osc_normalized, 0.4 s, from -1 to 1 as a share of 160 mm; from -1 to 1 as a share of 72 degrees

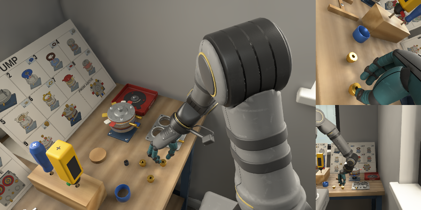R 317 -161 41, 0 0 -100, 77 64 0, 15, tips 13 27 103, 19 55 104, 5 55 104. Base. Camera 143 204 638, 33 -64 -69, -90 -43 -3

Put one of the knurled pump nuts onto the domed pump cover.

[0.001, 0.002, -0.103, 0.000, 0.000, 0.000, 0.40, 0.000, 0.000, 0.000, 0.000, 0.000, 0.000, 0.000, 0.000, 0.000, 0.000, 0.000, 0.000]
